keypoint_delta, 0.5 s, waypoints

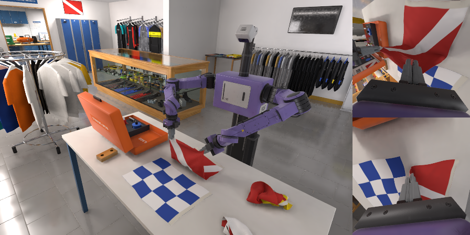R -16 609 1062, 0 100 0, 75 0 66, 3. L 159 604 901, -47 74 48, 42 67 -61, 6. Base. Camera 776, 1 41 91, 100 -2 0

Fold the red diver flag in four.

R552522533503500505497500498 L540532521503497509509505502 B500500500
